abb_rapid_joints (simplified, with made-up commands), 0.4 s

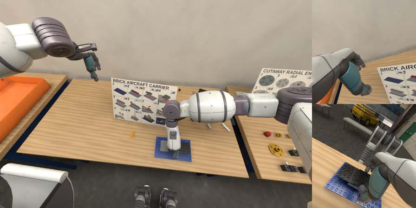R joints 85 34 -108 117 -83 81 82, 335 -77 58, 0 -9 -100, -100 -2 0, 33, tips 23 22 139, 24 94 140, 8 56 79. L joints 121 79 -108 129 55 -75 76, 589 387 350, 0 0 -100, -93 -36 0, 69, tips 21 -13 153, 30 -103 155, 6 -102 154. Torso joints 529. Base. Camera 150 9 734, 58 7 -81, 12 -99 0
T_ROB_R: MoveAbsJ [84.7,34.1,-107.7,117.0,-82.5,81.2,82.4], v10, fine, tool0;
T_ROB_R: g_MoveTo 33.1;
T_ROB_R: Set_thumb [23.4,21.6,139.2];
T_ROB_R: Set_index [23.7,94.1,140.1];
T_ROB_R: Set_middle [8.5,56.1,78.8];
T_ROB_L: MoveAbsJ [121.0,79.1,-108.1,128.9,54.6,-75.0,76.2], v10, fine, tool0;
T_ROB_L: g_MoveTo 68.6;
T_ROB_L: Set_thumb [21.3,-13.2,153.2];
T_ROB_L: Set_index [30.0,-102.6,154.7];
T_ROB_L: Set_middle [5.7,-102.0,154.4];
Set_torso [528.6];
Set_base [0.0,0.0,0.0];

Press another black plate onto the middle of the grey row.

T_ROB_R: MoveAbsJ [84.3,34.0,-107.8,116.4,-82.8,80.9,81.8], v10, fine, tool0;
T_ROB_R: g_MoveTo 18.0;
T_ROB_R: Set_thumb [24.0,28.8,137.7];
T_ROB_R: Set_index [24.6,87.4,138.3];
T_ROB_R: Set_middle [8.5,56.1,79.1];
T_ROB_L: MoveAbsJ [121.1,79.0,-108.1,128.8,54.6,-75.0,76.3], v10, fine, tool0;
T_ROB_L: g_MoveTo 68.3;
T_ROB_L: Set_thumb [21.5,-13.5,153.2];
T_ROB_L: Set_middle [5.7,-101.7,154.4];
Set_base [-0.1,-0.2,0.0];
